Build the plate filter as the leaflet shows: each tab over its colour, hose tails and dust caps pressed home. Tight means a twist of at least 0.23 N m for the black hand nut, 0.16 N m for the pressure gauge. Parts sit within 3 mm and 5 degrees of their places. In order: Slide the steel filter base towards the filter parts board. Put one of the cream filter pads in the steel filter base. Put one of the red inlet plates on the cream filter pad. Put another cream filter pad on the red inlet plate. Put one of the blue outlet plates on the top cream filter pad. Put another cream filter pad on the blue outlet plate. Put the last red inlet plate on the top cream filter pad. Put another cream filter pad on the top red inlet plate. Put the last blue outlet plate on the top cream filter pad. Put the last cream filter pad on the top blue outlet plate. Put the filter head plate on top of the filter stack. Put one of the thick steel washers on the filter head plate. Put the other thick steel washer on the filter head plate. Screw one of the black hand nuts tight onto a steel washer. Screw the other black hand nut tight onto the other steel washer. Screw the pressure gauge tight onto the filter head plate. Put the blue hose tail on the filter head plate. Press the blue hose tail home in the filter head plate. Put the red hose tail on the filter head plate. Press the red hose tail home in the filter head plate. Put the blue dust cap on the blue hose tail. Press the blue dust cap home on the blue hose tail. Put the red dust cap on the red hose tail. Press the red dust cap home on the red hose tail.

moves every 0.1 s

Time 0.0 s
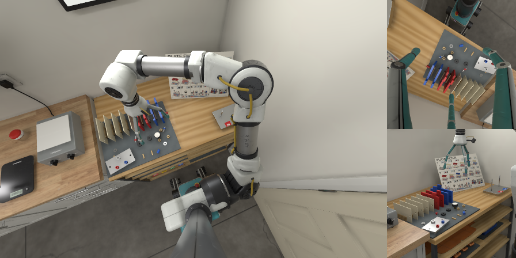C569 R443660318500600500407500464175t500404700i583548700m417548700e532578310

R499499498
R499496498e501501505
R500488497e502499509
R500478497501500500500e503495513
R500471498e503491514
R499469498e501490515
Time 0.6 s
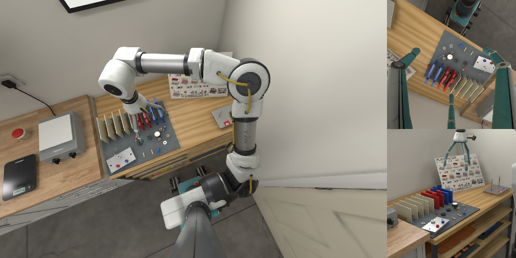C569 R442659321500600500407500464175t500404700i583548700m417548700e531581315

R499474499e500492516
R499483500e500500518
R499492500499500500500e500505515
R499497500e500507510
hold
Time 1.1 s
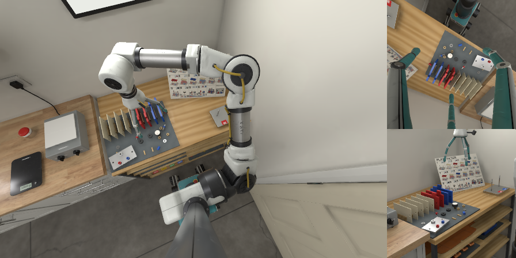C569 R440660326500600500407500464175t500404700i583548700m417548700e529587326

hold
hold
hold
hold
B500504500
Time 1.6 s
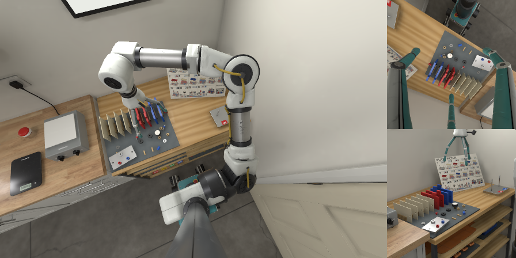C569 R440659326500600500407500464175t500404700i583548700m417548700e529587326

B499515501
B498529502
B498542502
B497553503
B497561503
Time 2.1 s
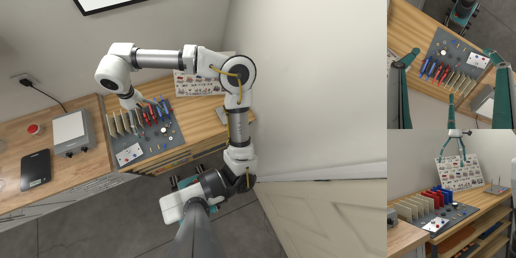C569 R436659324499600500407499464175t500404700i583548700m417548700e522587323

B496565503
B497565503
B496563504
B497557504
B497549503
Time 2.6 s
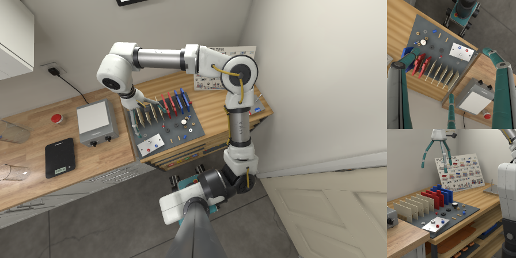C569 R439660326500600500407500464175t500404700i583548700m417548700e530587326

B498539502
B498527501
B499513501
hold
hold
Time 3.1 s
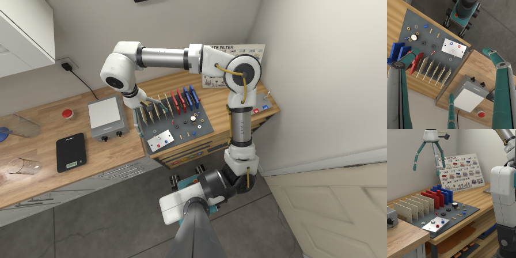C569 R442660327500600500407500464175t500404700i583548700m417548700e534588328

hold
hold
hold
hold
hold
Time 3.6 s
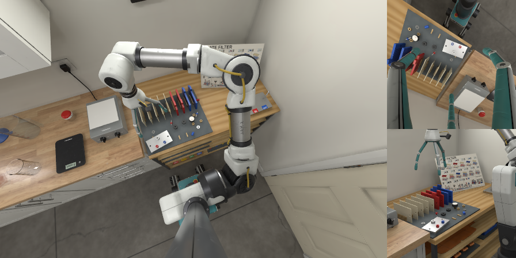C569 R440659326500600500407499464175t500404700i583548700m417548700e529587326

hold
hold
hold
R507501501500498500500t500504500i496498500m504498500
R516504505500495500500t500510500i491495500m508495500
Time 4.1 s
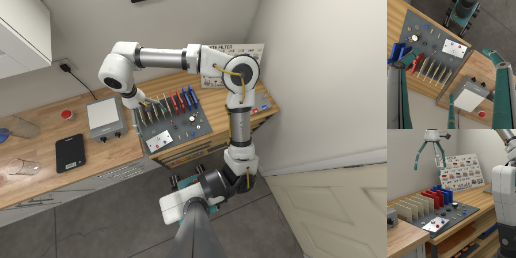C569 R440660326500600500407500463175t500405700i582547700m418547700e530587326

R534508511500491500500t500512500i490494500m510494500
R551512518500487500500t500511500i491494500m510495500
R564515522500483500500t500511500i491495500m510495500
R572517525500481500500t500511500i490495500m509495500
R575519526500480500500t500511500i490495500m509494500
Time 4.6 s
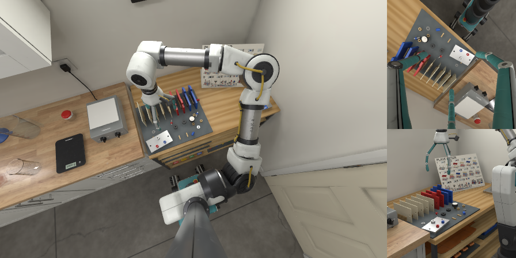C569 R459664333499600500415499448137t500425700i565538700m435538700e549593331

R575519527500480499500t500511500i491494500m509494500e573528506
R575519527501480499500t500511500i491494500m509494500
R575519526501480499500t500511500i490494500m510495500
R575519525501480499500t500511500i490495500m510495500
R576519526500480499500t500511500i490495500m510494500
